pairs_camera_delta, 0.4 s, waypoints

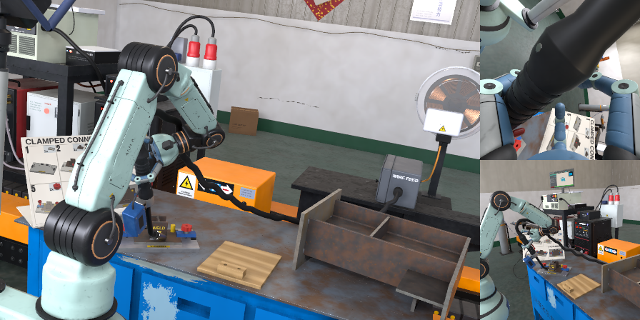R -309 13 1345, -88 37 -28, -46 -75 47, 59, tips 0 -43 134, 30 17 136, -30 17 136. Base. Camera 1624, 13 -96 -26

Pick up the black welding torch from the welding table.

position x=-2 y=+1 z=+3 rotation rx=-0.6 ry=-0.5 rz=+0.1 grip=-2 thumb thumb_x=+0 thumb_y=+6 thumb_z=+1 index index_x=+1 index_y=+0 index_z=+1 middle middle_x=-1 middle_y=+0 middle_z=+1
